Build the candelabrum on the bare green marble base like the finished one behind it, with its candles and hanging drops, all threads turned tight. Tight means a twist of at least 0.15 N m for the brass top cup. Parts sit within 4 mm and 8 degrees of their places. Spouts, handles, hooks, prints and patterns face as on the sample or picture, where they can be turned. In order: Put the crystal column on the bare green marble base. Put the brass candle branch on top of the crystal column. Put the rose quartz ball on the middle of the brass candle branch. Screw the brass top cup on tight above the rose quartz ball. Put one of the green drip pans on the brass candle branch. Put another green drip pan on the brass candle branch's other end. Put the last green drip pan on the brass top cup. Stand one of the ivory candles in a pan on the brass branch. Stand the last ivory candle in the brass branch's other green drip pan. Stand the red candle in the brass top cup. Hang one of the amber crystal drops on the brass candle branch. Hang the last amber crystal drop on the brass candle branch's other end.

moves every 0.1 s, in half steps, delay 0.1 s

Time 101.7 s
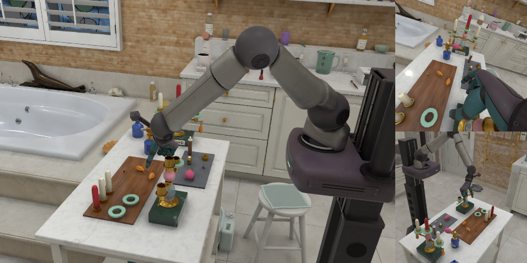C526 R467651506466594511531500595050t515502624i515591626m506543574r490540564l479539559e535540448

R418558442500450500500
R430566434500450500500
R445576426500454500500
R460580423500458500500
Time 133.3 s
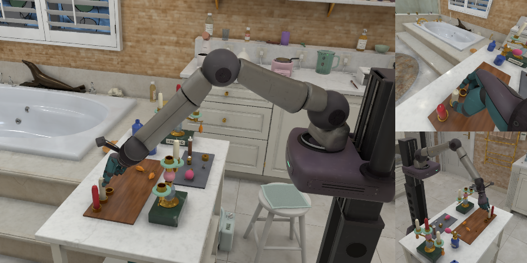C526 R427669498454588491481500598022t515521624i515574625m507543574r490540566l478539559e518560471

hold
R500502500
hold
hold
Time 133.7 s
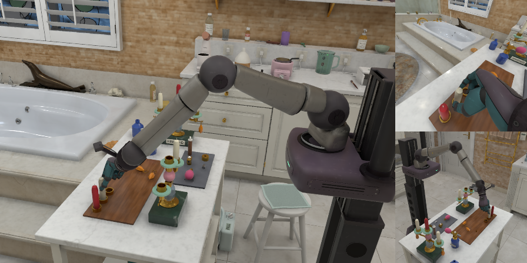C526 R425672498454588491481500598022t515521624i515574625m507543574r490540566l478539559e517563471

R502500500t500504500i500496500
hold
Rt499504500i500496500
Rt499504500i500496500
Rt500503500i500496500
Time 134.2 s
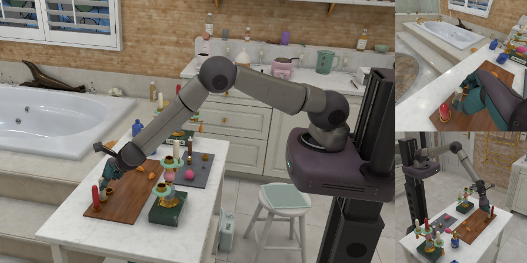C526 R425672498454588491481500598017t515525624i515570625m507543574r490540566l478539559e517563471

Rt500503500i500496500
Rt500504500i500496500
Ri500496500
Rt500504500i500496500
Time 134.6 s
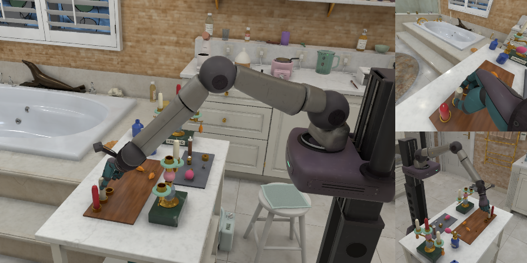C526 R425672498454588491481500598010t515529624i515565625m507543574r490540566l478539559e517563471

Rt500504500i500495500
Rt501507498i501492498r500501499
R502496502t502524491i504476490m500500497r500500498l501500498
R502484502t505538481i508463480r500500497
R504468501t506542477i509461476m500500497r500500497l501500497
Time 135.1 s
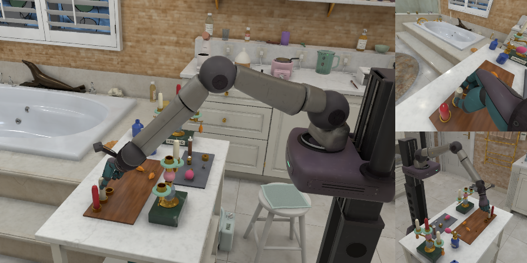C526 R425672498454588491481500598006t515531624i515562625m507543573r490540565l479539558e517563471

R506446499t506542477i509460476m500500497r500500497e514460500
R513434496500502500500m500500497r500500497l501500497e519450497
R533426485500504500500m500500497r500500497
R557426471500508500500t505540478i509459475m500500497r500500497l500500498
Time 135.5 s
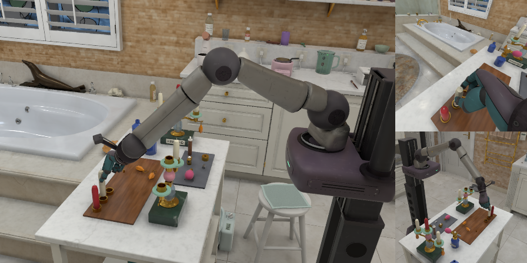C526 R426664497453588491481500598004t515533623i515562625m507543569r490540561l479539555e519557471

R582424458500510500500m500500497r500500497l500500498
R595422448500512500500
R602422447500514500500m500500497r499501498l500501498
R602422445500516500500e572418465
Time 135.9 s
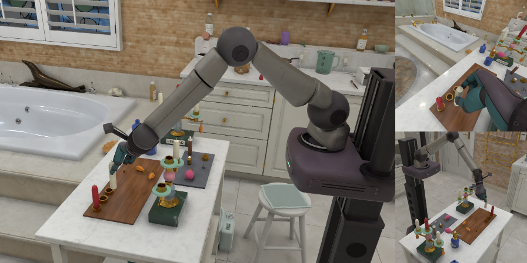C526 R439651490453588494487500599004t515534623i515563625m507544566r491540558l479539553e527543466

R604424446500518498500e576422470
R604424444500518498500m500501498r500501499l500501499
R606426444500516498500
R606430444500516500500
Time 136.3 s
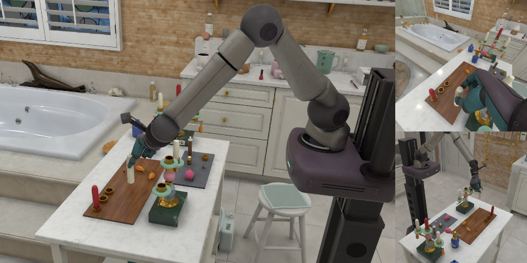C526 R456638481453588498496500600005t515534623i515563625m507544563r490541557l478541551e540529461

R606436444500514500500r500502499l500501499
R602444445500512500500
R586458455500508498500
R566476466500506498500
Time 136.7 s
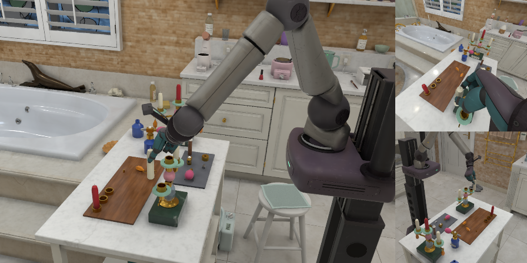C526 R473628472452588502504500600005t515534623i515563625m507545562r490543556l478542550e553519460

R542500480
R522518489
R511520498
R504514501
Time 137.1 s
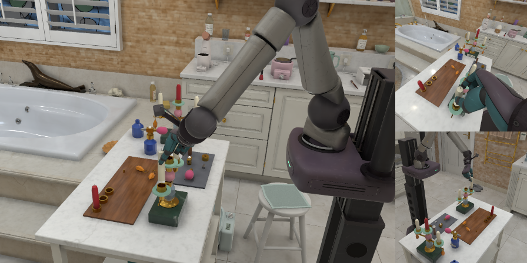C526 R480628468453588503506500600005t515534623i515563625m507545562r490543556l478542550e557517459

Re500504490
hold
hold
hold
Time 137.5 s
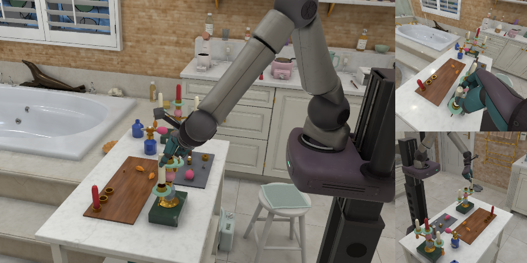C526 R480629468453588503506500600005t515534623i515563625m507545562r490543556l478542550e557517458

hold
R502504500
R502512498502500502500
R502516498
R502518498
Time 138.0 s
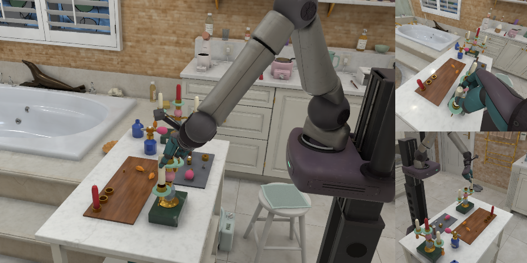C526 R480630468453588503506499600005t515534623i515563625m507545562r490543556l478542550e557517457

R504516501
R504514503
R504510503
hold
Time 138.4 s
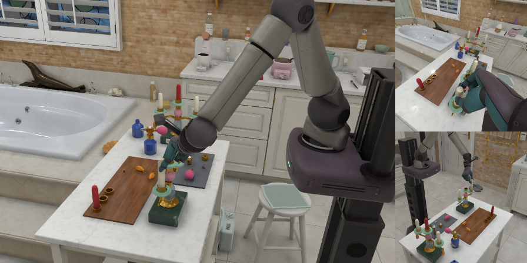C526 R480633468452588504506499600005t515534623i515563625m507545562r490543556l478542550e555519455

R502504500
hold
hold
R502514500
R504526501
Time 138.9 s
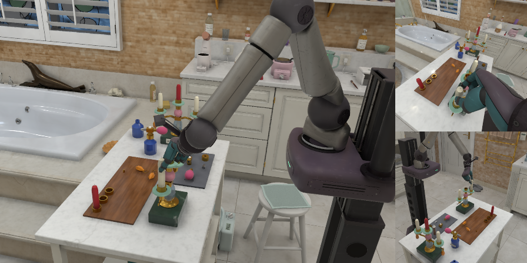C526 R480633467452588504506499600005t515534623i515563625m507545562r490543556l478542550e555519455

R504534501t506539479i509458475
R502534500
R502530500
R502526500
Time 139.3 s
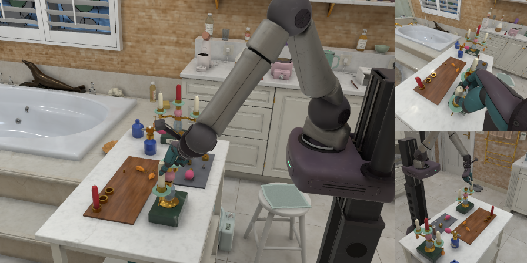C526 R480637467452588504506499600005t515534623i516563625m507545562r490543556l478542550e552521453

R502520500
hold
R502510502
hold
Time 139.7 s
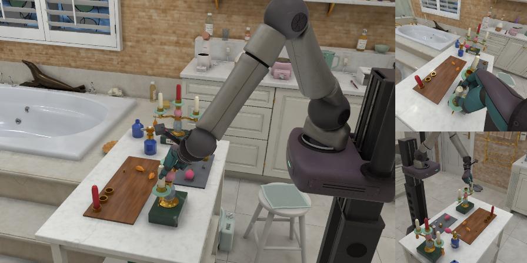C526 R480640467452588504506499600005t516534623i516563625m507545562r490543556l478542550e551523452

hold
R502502500
R502494500
R502492500
hold
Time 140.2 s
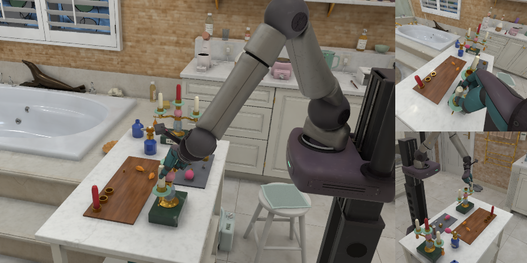C526 R480639467452588504506499600005t515534623i515563625m507545562r490543556l478542550e551523453

R502494500500500500500
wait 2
R504498503t505530486i507466483
R502498502t502511497i502488497
Rt500499500i500501500
R502494502t500497500i500504500
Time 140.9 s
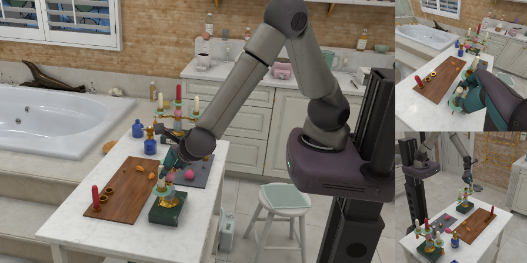C526 R480639467453588504506498600006t515533624i515563625m507545562r490543556l478542550e551522453

R502480502t500496500i500505500
R504460503t500488500i500510500m500499505r500500503l500499503
R502438502i500508500m500498507r500499504
R497430504t501493500i500504500m500498508r500498507l501498506
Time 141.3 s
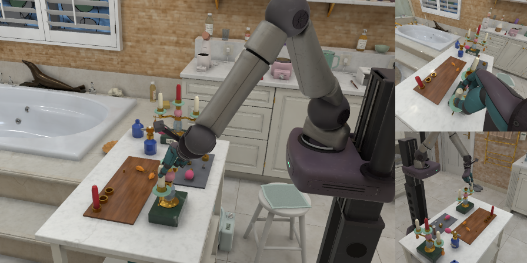C526 R479636467452588504506499600014t514528624i515569625m507544563r490543556l478542551e553521454

R485444508m499500506r500499504l500499503
R467472515i500499500m499501505r500501504l501498503
R442504523t500500501r500500502l501499503
R418528529e442540493
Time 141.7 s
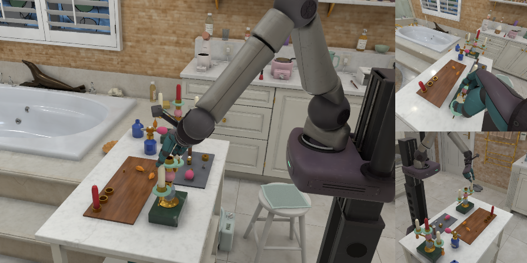C526 R477627468452588504506499600022t515521624i515573625m506543572r490541563l478540556e556517458

R403548535r500499501e425558490
R397560538r500499501l500500501e416570493
R396568540498500500500r500499501e413578500
R399574538r500499501
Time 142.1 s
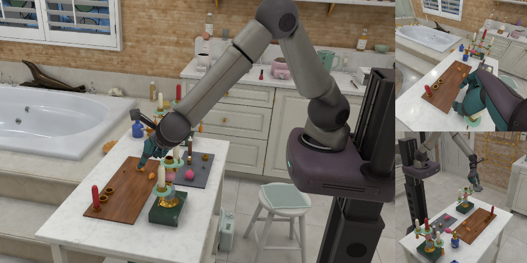C526 R462634473453588504506499600023t515521625i515574625m506543574r490541564l479539559e545525457

R401578539r500500501
R403580537
R405580535
R412576532
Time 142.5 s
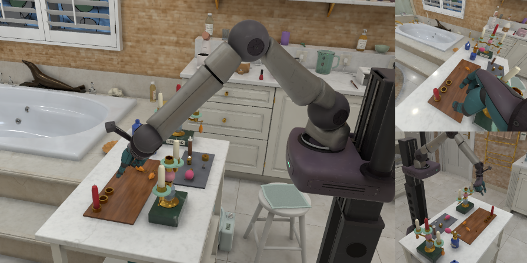C526 R444647480454588504506499600023t515521625i515574625m506543574r490540566l479539559e531540459

R431560525
R450542518
R474522510
R489510506
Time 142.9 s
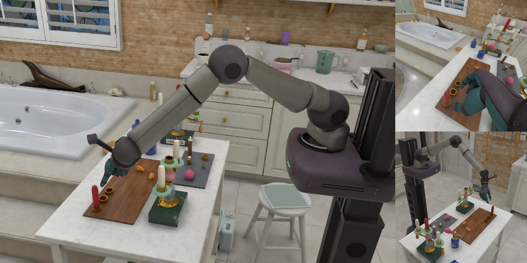C526 R431658484453588504506499600023t515521625i515574625m506543574r490540566l479539559e522555463

R497504504
hold
hold
hold
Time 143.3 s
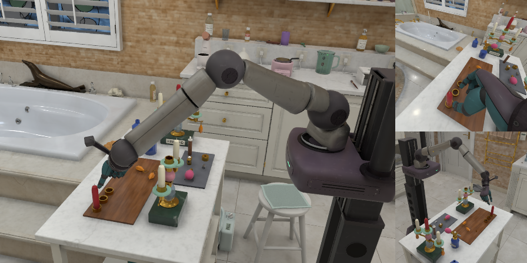C526 R429660485453588503506499600023t515521625i515574625m506543574r490540566l479539559e520557463

R493512503
R485528506498500500500e486538500
R475548506
R471558505
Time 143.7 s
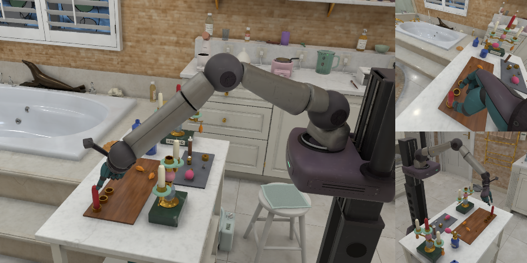C526 R427664485453588503506500600023t515521625i515574625m506543574r490540566l479539559e519562463

R473552504
R481540503
R489522502
hold
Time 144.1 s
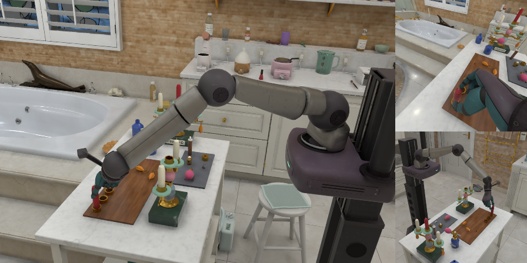C526 R423671485453588503506500600023t515521625i515574625m506543574r490540566l479539559e516570464

R500502502
hold
hold
hold
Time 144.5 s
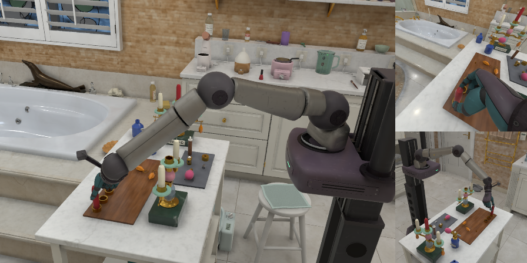C526 R422672485453588503506500600023t515521625i515574625m506543574r490540566l479539559e516572464

Rt500506500i500495500
R502500502
Rt500506500i500495500
Rt500505500i500495500
Rt500505500i500495500
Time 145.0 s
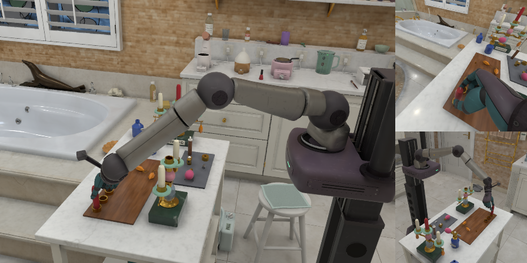C526 R422672485453588503506500600013t515527625i515568625m506543574r490540566l479539559e516572464

Rt500505500i500495500
Rt500505500i500495500
Rt500503500i500495500
Rt501516495i502484495m500500499r500500499
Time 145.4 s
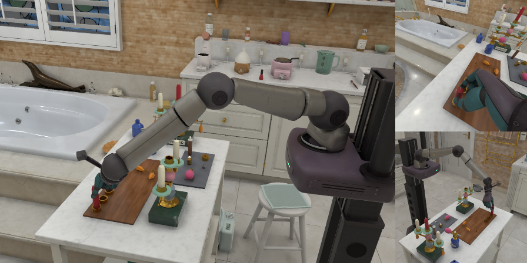C526 R422672485453588503506500600008t515531625i515565626m506543574r490540566l479539559e516572464

R502496502t503532485i505469485m500500497r500500497l500501498
R502482500t506544475i509459475l501500497
R504464501i508460476m500500497r500500497l501501497
R508442501500498500500i507459475m500500497r500500497l501501497
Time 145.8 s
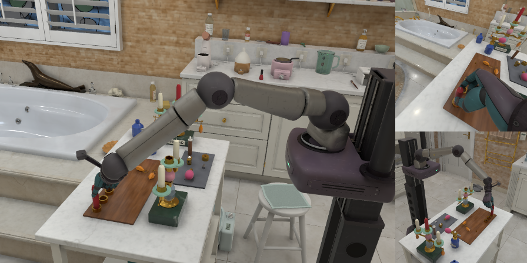C526 R422671485453588503506500600004t515534624i516563625m506544571r490540563l479539557e516572465

R516426503500496500500m500500497
R536412506500490500500t507540477m500500497r500500497l500500498e535402499
R560400506500484500500i509457474m500500497l500500498e549378496
R580394507500478500500m500500497r499500497l500500498e567362497
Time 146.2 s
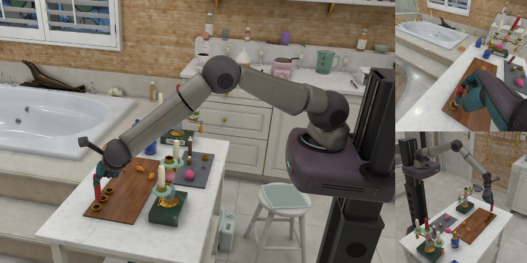C526 R425659486453588501503500600004t515535624i516564625m506544568r491540560l479540554e518561465

R592392507500474500500e581360503
R598394508500472500500m500500497r500501498l500501498e590368508
R602398508500470500500e597376512
R606404509500470498500e605386517
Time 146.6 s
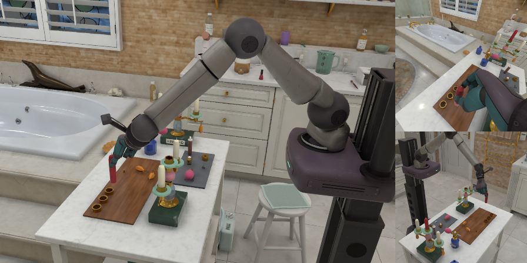C526 R442639486453588493485500599004t515535623i515564625m506544564r490541557l479541551e535532465

R610408510500470498500t506539478m500501499r499501499l500501499e612394522
R614414510500470498500e618404525
R618418511500472500500
R622426509500472500500r500502499
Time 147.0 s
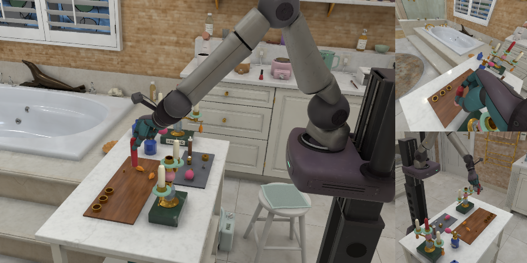C526 R458626487455588486470500596004t515535623i515564625m506545563r490542556l478542551e550519468

R622434509500476500500
R608448507500480498500
R590466506500486498500
R560492506
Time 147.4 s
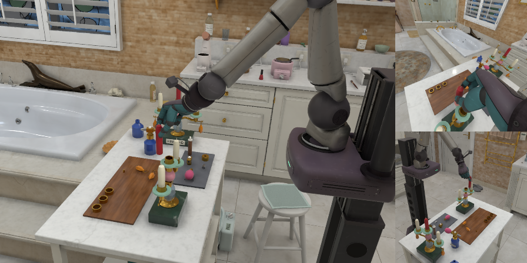C526 R478615488457588481458499591004t515535623i515564625m506545563r490543556l478542551e572507473

R536512504
R516518503
hold
hold
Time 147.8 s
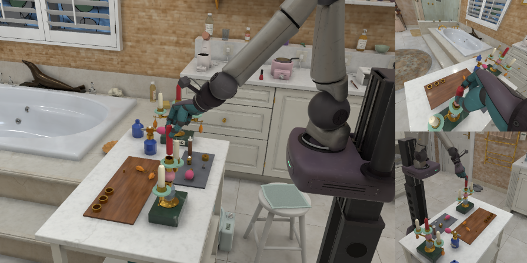C526 R484616488459589480456500590004t515535623i515564625m506545563r490543556l478542551e577505475

R502500502
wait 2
R504506501502500502500
R504512499501500504500
R504516499501500504500
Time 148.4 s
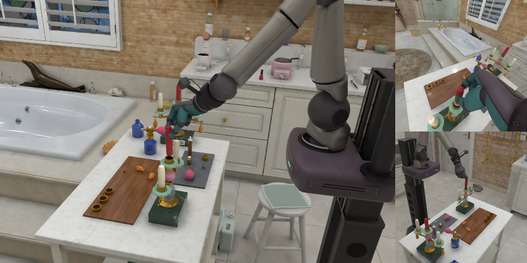C526 R484617488458589480456499590004t515535623i515564625m506545563r490543556l478542551e577505475

R502516500
R504518501
R504518503
hold
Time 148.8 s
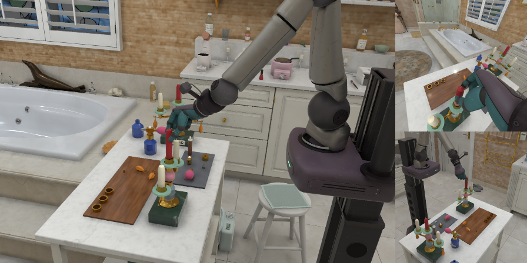C526 R484620488457588481456498590004t515535623i515564625m506545563r490543556l478542551e574506474

hold
hold
hold
R502514500
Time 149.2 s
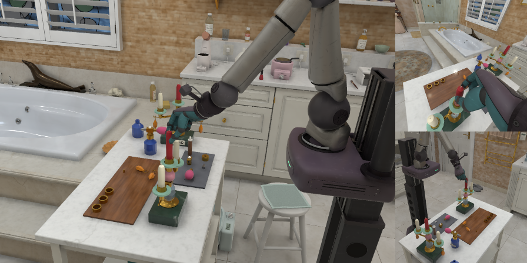C526 R484621488457588481456498590004t515536623i515564625m506545563r490543556l478542551e573507473

R502526500
R502534500
R504534501500500500500
R502530500
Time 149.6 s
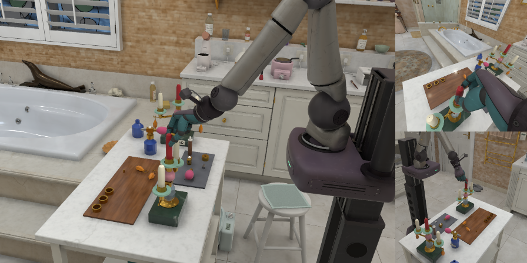C526 R484624488456588481456498590004t516536623i515564625m506545563r490543556l478542551e570507473

R504526501
R502520500
Rt505538479i510456474
R502510500
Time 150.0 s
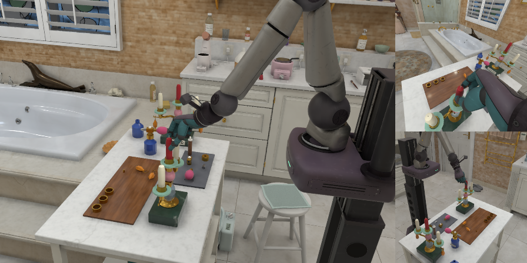C526 R484627488456588481456497590004t516535623i515564625m506545563r490543556l478542551e567509472

hold
hold
R502502500
R502494500
hold
